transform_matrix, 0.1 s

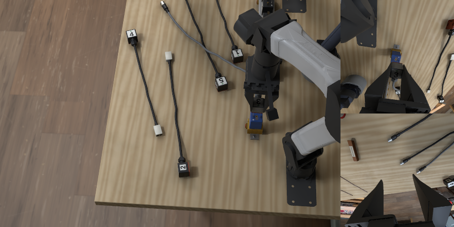R 400 -292 119, -1 0 -100, -1 100 0, 75. L 174 202 115, 4 0 -100, 100 -3 4, 27. Camera 272 926 1281, 8 -51 -86, -100 -8 -5
right matrix: -1.000 -0.014 -0.015 0.400 -0.014 1.000 -0.004 -0.292 0.015 -0.004 -1.000 0.119; gripper: 0.075
left matrix: 0.026 0.999 0.042 0.174 1.000 -0.026 0.004 0.202 0.005 0.042 -0.999 0.115; gripper: 0.027

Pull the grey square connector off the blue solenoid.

left matrix: 0.024 0.999 0.030 0.170 1.000 -0.025 0.019 0.206 0.020 0.030 -0.999 0.116; gripper: 0.017
